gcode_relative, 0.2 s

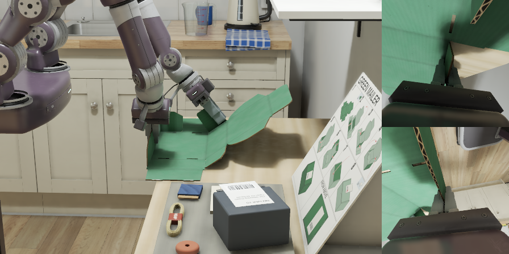R 406 -50 842, -2 47 -88, -100 -1 2, 7. L 581 116 849, 64 -5 -76, 2 100 -5, 10. Base. Camera 624 -1667 1380, -7 95 -30, 100 7 -1

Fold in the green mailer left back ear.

T1 G91 G1 X0.0 Y0.0 Z0.0 A0.0 B0.0 C0.0 S1.2
T2 G91 G1 X0.6 Y0.9 Z-0.1 A0.0 B0.2 C0.0 S7.2
